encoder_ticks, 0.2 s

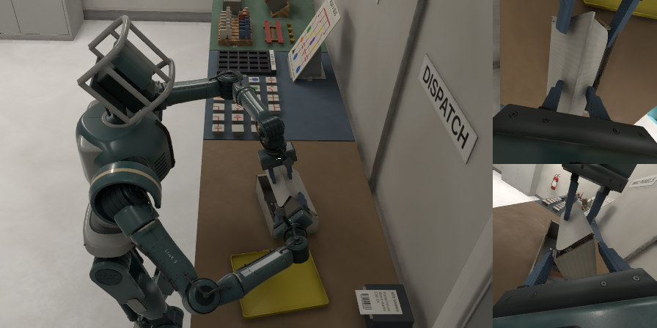R joints 45 41 -50 83 -46 57 -126, 516 -82 1028, 7 98 -17, 71 7 70, 85. L joints 92 14 -86 88 -101 92 -11, 502 11 1062, 22 3 -97, -97 -10 -23, 43. Torso joints 453. Base. Camera 241 -1133 2125, 10 75 -66, 99 -10 3
2560,2511,1480,2988,1528,2701,609,85,3094,2213,1069,3055,898,3100,1926,43,453,0,0,2048

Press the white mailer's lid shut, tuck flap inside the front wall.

2550,2553,1505,2983,1553,2742,606,79,3093,2216,1065,3062,886,3093,1930,38,453,0,0,2048
